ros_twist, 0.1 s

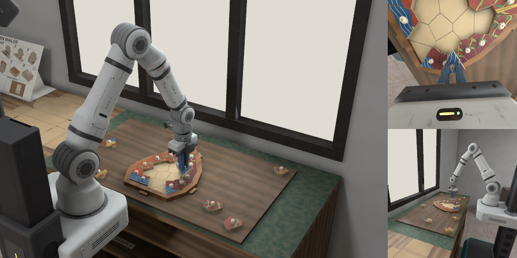R 474 -119 839, 1 -1 -100, 98 -17 1, 13. Base. Camera -787 -958 1849, 74 46 -49, 53 -85 0

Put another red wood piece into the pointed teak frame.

twist: {linear: {x: -0.202, y: 0.113, z: -0.022}, angular: {x: 0.03, y: -0.02, z: 1.58}}
gripper: {position: 0.006}
cmd_vel: {linear: {x: 0.000, y: 0.000}, angular: {z: 0.00}}
